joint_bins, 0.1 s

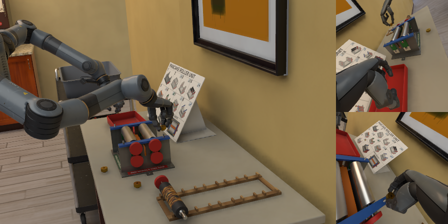R joints 47 45 -53 96 52 -48 18, 655 -65 156, 9 8 -99, 76 63 12, 17, tips 16 30 123, 25 64 124, 6 63 123, -14 43 56. L joints 40 95 -66 115 106 -26 -30, 500 342 106, 0 -1 -100, -70 72 -1, 20, tips 17 -21 108, 26 -71 109, 6 -44 75, -13 -40 67. Torso joints 766. Base. Camera 456 -1486 666, 15 94 -31, 98 -18 -8

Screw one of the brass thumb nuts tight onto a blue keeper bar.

129 127 128 125 133 127 125 5 128 128 128 128 128 128 128 128 128 128 128 128 128 128 128 128 128 128 127 52 128 128 128 128 128 128 128 128 128 128 128 128 128 128 128 128
